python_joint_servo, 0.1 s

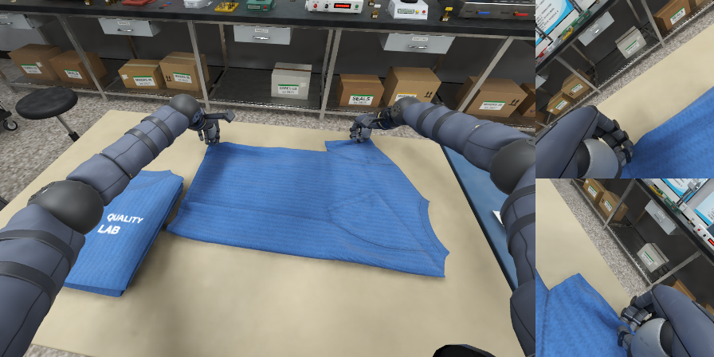R joints 80 43 -100 46 105 -33 -13, 729 -399 15, 5 1 -100, 98 19 5, 0, tips 17 49 118, 20 62 125, 4 59 123, -13 59 121, -28 61 109. L joints 69 13 -65 52 46 -57 27, 748 93 41, 1 -1 -100, -98 19 -1, 0, tips 17 -50 120, 20 -62 126, 4 -55 124, -12 -51 122, -28 -53 110. Torso joints 642. Base. Head -7 49. Camera 128 -9 551, 66 -8 -75, -12 -99 0
right.servo_j([1.398, 0.743, -1.748, 0.811, 1.833, -0.584, -0.229])
right.gripper.move(0.000)
right.move_thumb(0.017, 0.049, 0.118)
right.move_index(0.020, 0.062, 0.125)
right.move_middle(0.004, 0.059, 0.123)
right.move_ring(-0.013, 0.059, 0.121)
right.move_little(-0.028, 0.061, 0.109)
left.servo_j([1.207, 0.235, -1.139, 0.902, 0.806, -0.998, 0.470])
left.gripper.move(0.000)
left.move_thumb(0.017, -0.050, 0.120)
left.move_index(0.020, -0.062, 0.126)
left.move_middle(0.004, -0.055, 0.124)
left.move_ring(-0.012, -0.051, 0.122)
left.move_little(-0.028, -0.053, 0.110)
torso.move(0.642)
base.move(0.000, 0.000, 0.000)
head.move(-0.121, 0.850)

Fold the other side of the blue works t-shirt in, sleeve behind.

right.servo_j([1.395, 0.762, -1.746, 0.839, 1.828, -0.568, -0.221])
right.move_thumb(0.017, 0.053, 0.118)
right.move_index(0.020, 0.051, 0.122)
right.move_middle(0.004, 0.055, 0.123)
right.move_ring(-0.013, 0.057, 0.121)
right.move_little(-0.028, 0.059, 0.109)
left.move_thumb(0.021, -0.077, 0.103)
left.move_index(0.020, -0.035, 0.115)
left.move_middle(0.005, -0.045, 0.120)
left.move_ring(-0.012, -0.052, 0.122)
head.move(-0.119, 0.850)
